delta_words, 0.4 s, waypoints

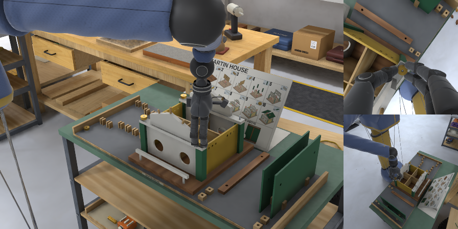R 78 773 1214, 0 100 -1, -24 -1 -97, 14, tips 0 -18 175, 15 19 177, -15 20 178. Base. Camera 968, -1 49 87, 100 3 0

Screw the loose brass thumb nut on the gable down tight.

R right 3 up 1 near 2 cw 44 close 13t500506498i500495499m500494498 B500500500
